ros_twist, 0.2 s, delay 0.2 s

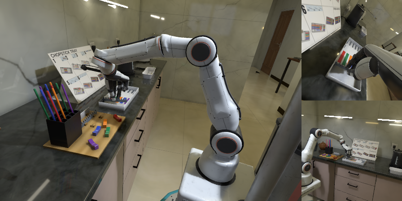R 659 -120 897, -2 -7 -100, 15 -99 7, 0, tips 21 56 177, 34 76 179, 9 77 178, -14 61 79, -31 60 72. Base. Camera 162 647 1309, 31 -86 -42, -92 -37 9

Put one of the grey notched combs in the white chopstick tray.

twist: {linear: {x: 0.004, y: -0.002, z: -0.023}, angular: {x: 0.00, y: -0.03, z: 0.00}}
gripper: {position: 0.001}
thumb: {thumb_x: 0.000, thumb_y: 0.000, thumb_z: 0.000}
index: {index_x: 0.000, index_y: 0.000, index_z: 0.000}
middle: {middle_x: 0.000, middle_y: 0.000, middle_z: 0.000}
ring: {ring_x: 0.000, ring_y: 0.000, ring_z: 0.000}
little: {little_x: 0.000, little_y: 0.000, little_z: 0.000}
cmd_vel: {linear: {x: 0.000, y: 0.000}, angular: {z: 0.00}}
